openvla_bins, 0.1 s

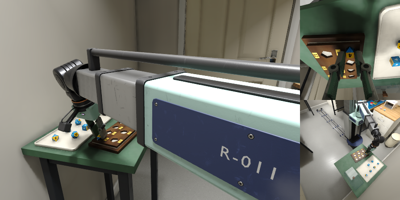R -176 114 611, 16 79 58, -91 -10 39, 20. Base. Camera 337, -2 -95 -31

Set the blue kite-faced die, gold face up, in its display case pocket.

125 122 132 122 130 135 54 128 128 128
